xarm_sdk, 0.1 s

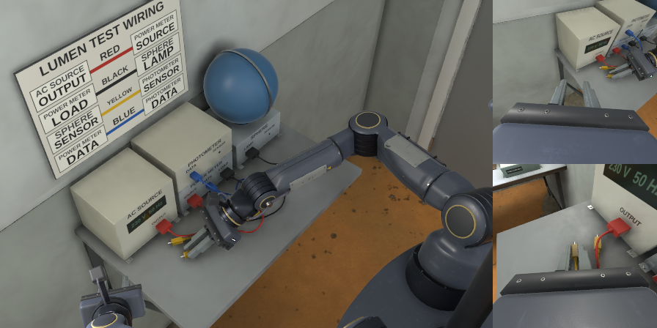R 555 165 19, 31 76 -58, 93 -38 0, 12. L 536 384 159, 67 -47 -57, -57 -82 0, 31. Base. Camera -38 630 1138, 45 -50 -74, -75 -67 0
right.set_servo_cartesian([555.5, 165.4, 18.6, 179.6, -54.7, 68.3])
right.set_gripper_position(92)
left.set_servo_cartesian([535.6, 384.3, 159.1, 179.5, -55.0, -34.2])
left.set_gripper_position(239)
base.move(0.0, 0.0, 0.0)

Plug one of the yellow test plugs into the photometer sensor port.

right.set_servo_cartesian([553.1, 164.6, 20.6, 179.5, -54.8, 68.3])
right.set_gripper_position(0)
left.set_servo_cartesian([535.5, 384.2, 159.2, 179.5, -55.0, -34.2])
